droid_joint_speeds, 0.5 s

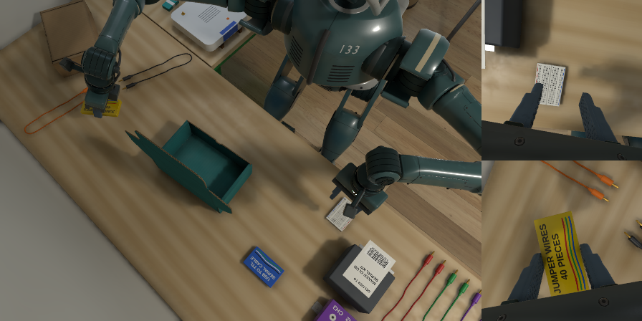R joints 101 64 -92 89 -107 96 -94, 514 -458 902, 17 -33 -93, -89 -45 0, 49. L joints 101 65 -89 126 -87 89 -133, 387 239 883, 16 -5 -99, -25 -97 1, 49. Torso joints 251. Base. Camera 701 158 1725, -30 -22 -93, -55 83 -2

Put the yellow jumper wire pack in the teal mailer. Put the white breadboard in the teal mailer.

[-0.01, 0.07, 0.11, 0.75, 0.12, -0.03, -0.12, 0.58, -0.09, 0.13, -0.05, 0.05, -0.11, -0.07, 0.04, 0.27, 0.000, 0.000, 0.000, 0.000]
